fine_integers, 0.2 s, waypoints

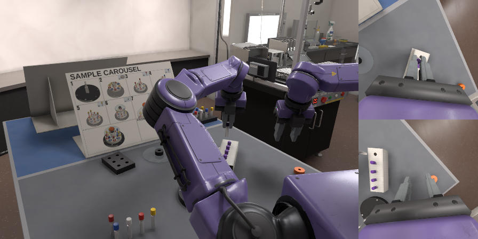R 500 -53 123, 33 -7 -94, -18 -98 0, 39. L 635 87 114, 33 -9 -94, -29 -96 -1, 11. Base. Camera -242 398 511, 91 -15 -39, -16 -99 1
49961,-5310,12310,30463,-2825,5335,3879,63532,8660,11446,30167,-4472,5326,1070,0,0,0

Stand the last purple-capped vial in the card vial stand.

49962,-5248,12312,30463,-2820,5332,3879,63477,7263,10027,30119,-4477,5388,787,-1,-1,3
